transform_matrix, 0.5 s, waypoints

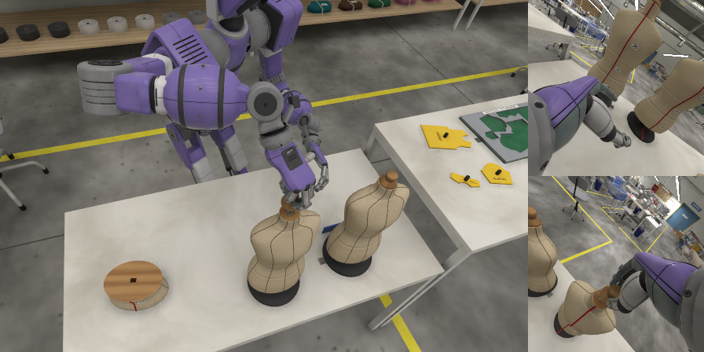R 515 -278 1189, -1 0 -100, 98 -18 -1, 23, tips 15 26 124, 24 64 125, 6 65 125, -10 43 56. L 406 8 884, 9 -91 -41, -100 -10 1, 77, tips 15 -1 125, 21 -93 126, 4 -93 126, -12 -93 122. Base. Camera 715 -674 1788, -36 51 -78, 76 65 7
right matrix: 0.183 0.983 -0.008 0.515 0.983 -0.183 -0.001 -0.278 -0.003 -0.008 -1.000 1.189; gripper: 0.023; thumb: 0.015 0.026 0.124; index: 0.024 0.064 0.125; middle: 0.006 0.065 0.125; ring: -0.010 0.043 0.056
left matrix: 0.045 -0.995 0.087 0.406 -0.404 -0.098 -0.909 0.008 0.914 0.005 -0.407 0.884; gripper: 0.077; thumb: 0.015 -0.001 0.125; index: 0.021 -0.093 0.126; middle: 0.004 -0.093 0.126; ring: -0.012 -0.093 0.122
base: 0.000 0.000 0.000

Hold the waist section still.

right matrix: 0.183 0.983 -0.004 0.517 0.983 -0.183 -0.001 -0.276 -0.002 -0.004 -1.000 1.186; gripper: 0.009; thumb: 0.016 0.040 0.120; index: 0.022 0.056 0.123; middle: 0.006 0.060 0.122; ring: -0.010 0.042 0.056
left matrix: -0.005 -1.000 -0.027 0.477 -0.328 0.027 -0.944 -0.090 0.945 0.004 -0.328 0.907; gripper: 0.078
